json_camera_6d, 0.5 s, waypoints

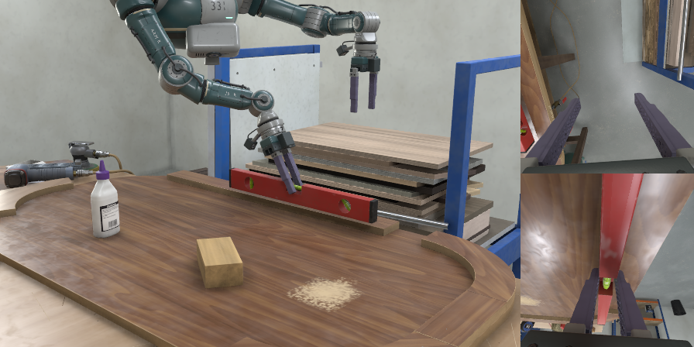R 87 35 1505, 37 92 -11, 67 -19 72, 22. L 288 -188 1701, 0 97 25, 67 -19 72, 80. Camera 500, 0 -97 -25
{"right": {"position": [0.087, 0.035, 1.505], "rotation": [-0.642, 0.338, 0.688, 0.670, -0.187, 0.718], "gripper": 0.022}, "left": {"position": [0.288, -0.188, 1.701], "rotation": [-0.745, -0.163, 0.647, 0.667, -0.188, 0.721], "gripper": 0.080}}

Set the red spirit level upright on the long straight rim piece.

{"right": {"position": [0.047, 0.006, 1.572], "rotation": [-0.641, 0.342, 0.687, 0.670, -0.187, 0.718], "gripper": 0.001}, "left": {"position": [0.288, -0.188, 1.701], "rotation": [-0.745, -0.163, 0.647, 0.667, -0.189, 0.721], "gripper": 0.080}}
